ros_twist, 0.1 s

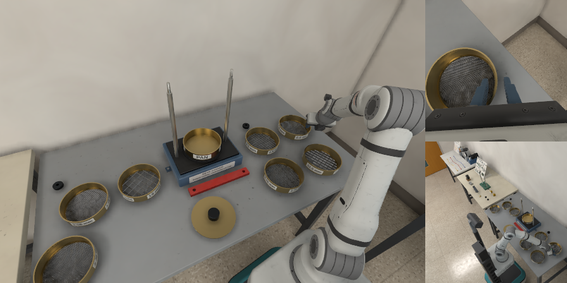R 482 -424 813, 42 -36 -83, -65 -76 0, 30. Base. Camera 68 422 1489, 59 -40 -70, -53 -85 3

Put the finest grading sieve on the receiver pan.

twist: {linear: {x: 0.037, y: -0.031, z: -0.057}, angular: {x: 0.00, y: 0.00, z: 0.00}}
gripper: {position: 0.030}
cmd_vel: {linear: {x: 0.000, y: 0.000}, angular: {z: 0.00}}
